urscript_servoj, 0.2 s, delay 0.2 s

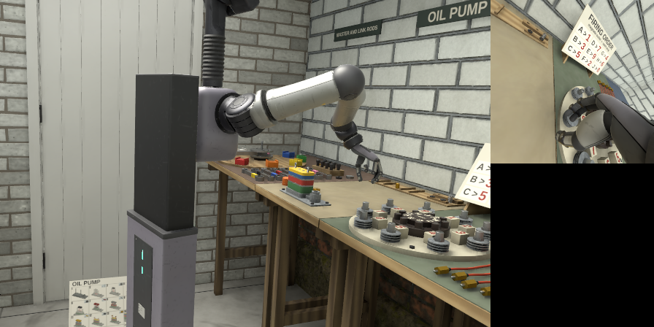R joints 132 54 36 115 -111 -78 117, 485 -273 957, 0 0 -100, 53 -85 0, 26, tips 13 20 105, 20 59 105, 5 59 105, -8 34 55. Torso joints 776. Base. Camera -648 -1105 1203, 60 79 -16, 80 -60 6
servoj([2.2995, 0.9366, 0.6367, 2.0141, -1.9427, -1.3686, 2.0369])
rq_move(171)
set_thumb([0.013, 0.020, 0.105])
set_index([0.020, 0.059, 0.105])
set_middle([0.005, 0.059, 0.105])
set_ring([-0.008, 0.034, 0.055])
set_torso([0.776])
set_base([0.000, 0.000, 0.0000])

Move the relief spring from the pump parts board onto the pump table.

servoj([2.2929, 0.9416, 0.6265, 1.9979, -1.9463, -1.3658, 2.0442])
set_index([0.020, 0.059, 0.106])
set_ring([-0.008, 0.034, 0.056])
